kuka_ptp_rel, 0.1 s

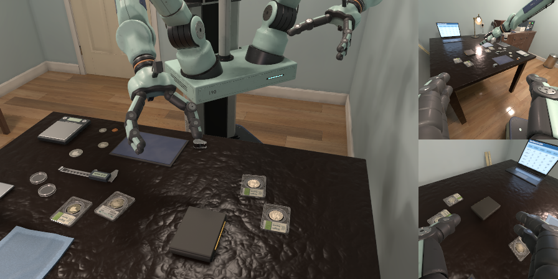R joints 51 14 21 110 85 8 -38, 659 -551 162, 80 -7 -59, -4 -100 7, 116, tips 0 -70 176, 15 68 178, -15 68 178. L joints -8 12 -9 124 49 64 -48, 501 24 250, 17 -91 -38, -97 -23 12, 152, tips 0 92 177, 15 -91 178, -15 -91 178. Torso joints 357. Camera 1291 -773 590, -74 39 -55, 47 88 -1

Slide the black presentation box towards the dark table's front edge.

R: PTP_REL {A1 -5.85, A2 0.43, A3 -5.69, A4 -0.39, A5 12.60, A6 -0.31, A7 -10.36}
R: GRIP(116.4)
L: PTP_REL {A1 -0.05, A2 -0.08, A3 0.00, A4 -0.06, A5 -0.08, A6 0.01, A7 0.18}
SET_torso({t1 -0.9})
